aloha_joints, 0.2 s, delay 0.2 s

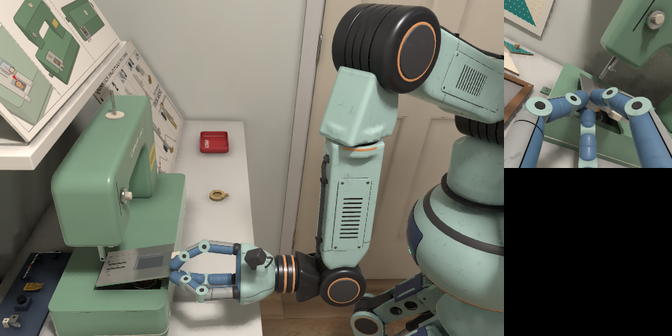R joints -50 55 118 31 -92 84, 444 391 109, 95 31 0, 31 -95 0, 5, tips 0 -8 146, 9 6 146, -11 7 146. Torso joints 260. Base. Camera 226 794 576, 22 -83 -52, -96 -29 5
[-0.871, 0.965, 2.060, 0.542, -1.613, 1.466, 0.04, 0.000, -0.008, 0.146, 0.009, 0.006, 0.146, -0.011, 0.007, 0.146, 0.260, 0.000, 0.000, 0.000]

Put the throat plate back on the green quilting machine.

[-0.871, 0.971, 2.058, 0.541, -1.619, 1.468, 0.00, 0.000, -0.003, 0.143, -0.003, 0.001, 0.139, -0.001, 0.005, 0.142, 0.260, 0.000, 0.000, 0.000]
